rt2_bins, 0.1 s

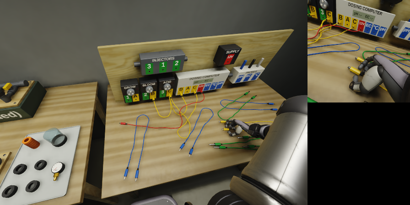R 378 -476 0, 12 54 -83, 97 -23 0, 13, tips 14 22 90, 14 58 92, 5 36 62, -8 34 55. Base. Head -12 48. Camera 128 -19 603, 66 -14 -74, -21 -98 0

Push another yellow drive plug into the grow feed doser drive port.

0 128 128 128 128 128 128 233 128 130 128 128 126 128 128 128 128 128 128 128 128 128 128 128 128
